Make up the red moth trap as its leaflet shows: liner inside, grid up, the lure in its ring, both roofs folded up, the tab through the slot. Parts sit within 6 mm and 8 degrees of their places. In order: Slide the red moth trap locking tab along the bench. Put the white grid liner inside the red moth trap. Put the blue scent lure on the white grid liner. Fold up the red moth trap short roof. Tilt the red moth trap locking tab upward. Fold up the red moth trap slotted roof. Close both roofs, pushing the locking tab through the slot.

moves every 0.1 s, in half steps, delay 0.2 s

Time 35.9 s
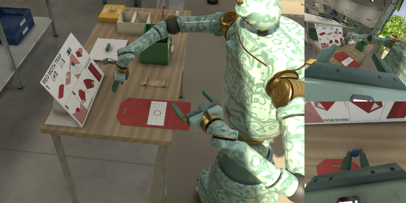C542 R446780593466594497490499600023e521713635 L527700479459507591590485542110e608729407

R596510446499442498500 L537618518501498496500
R596508446499444498500 L537618516499498496500
R599508445499444498500 L537618516499498496497
R599508445500442498500 L539614518502494490500
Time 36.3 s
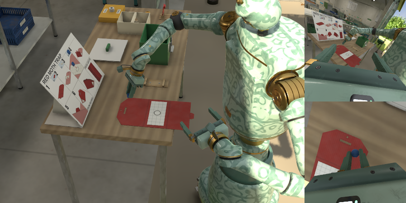C542 R466781581470594483451500587023e527713643 L535726482457506590589482543110e624738414

R596508446498444500500 L542606521504488485476
R589508453498448500500 L550596523507480473500e581508548
R578506460499456498500 L555586527511472464479e588496552
R557504471500468498500 L557580527515466458500
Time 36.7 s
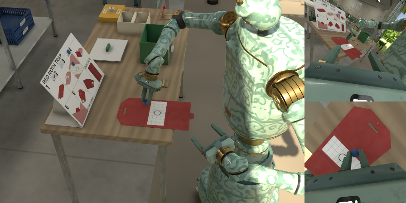C542 R486783570479594473420499560023e530713646 L543750486452508587583474548086e639743423

R536504480500478500500 L559576528515466456483
R519502488498488500500 L555570527513468458500
R510500494499494498500 L548562523512470462492
R504500499 L537548516509478471500
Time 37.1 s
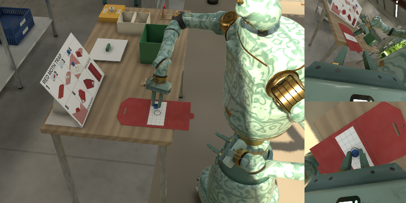C542 R497784564485594469409499541023e530714646 L556767492435516575557445561048e658741435

R502500499500498500500 L526532511507486481500
L513518505503492488500
L508508502501496494500
hold
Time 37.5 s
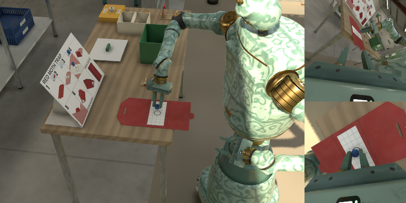C542 R498784564487594468408500539023e530714646 L563777496429525566536432564040e667737442

L500500500
hold
L500500500
R502502500
R501514502
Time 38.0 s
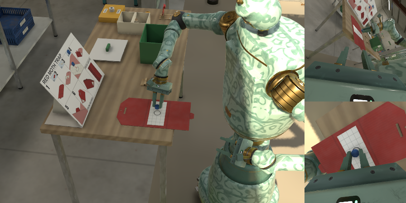C542 R498784563487594468408500539023e530714646 L564777496428526565534432564040e668736442

R501528502
R500530502
R500526502
R500522502
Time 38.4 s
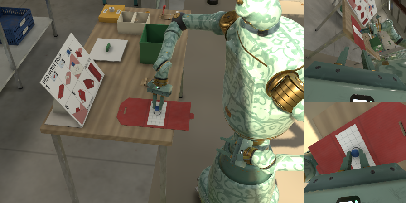C542 R498788564487594469408500539023e531715646 L564777496428526565534432565040e668736442

R502518500500500500521e497502495
R502510500
R500502500
hold
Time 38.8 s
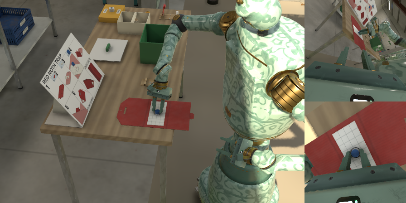C542 R498793564487594469408500539042e531717645 L564777496428526565534432565040e668736442

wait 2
R503484505
R503468511
R506456516
R508452517
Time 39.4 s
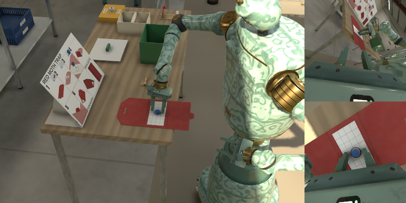C542 R498792564487594469408500539044e531716645 L564777496428526565534432564040e668736442

R507458512
R504470509
R501482504
R500492502
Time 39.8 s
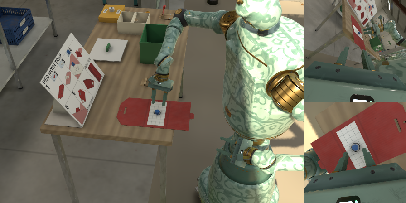C542 R500782568487594468408500539044e533711649 L564777496428526565534432564040e668736443

hold
hold
B500499497
B501498488
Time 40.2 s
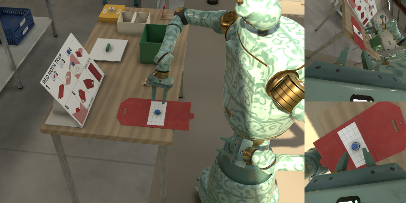C542 R500780568487594469408500539044e534710650 L564777496428526565534432564040e668736443

B501497475
B502495462
R502498502 B502493451
B503492441
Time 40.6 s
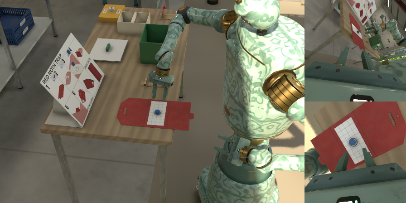C542 R501780575485594469410500544044e537710654 L561777499432526569537432563040e664736441

B503491433
B503490427
B503490425
B503490425
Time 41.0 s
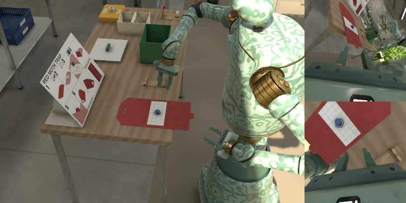C542 R508780599480594473420500560044e556710668 L553777513446526580548432555040e645736437

B503490427
B503491431
B503492439
B503493448
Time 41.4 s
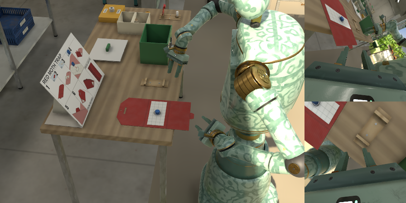C542 R522780625474594478435500576044e585710682 L546777531465526590559432543040e619736437

B502494459
B501496471
B501498485
hold
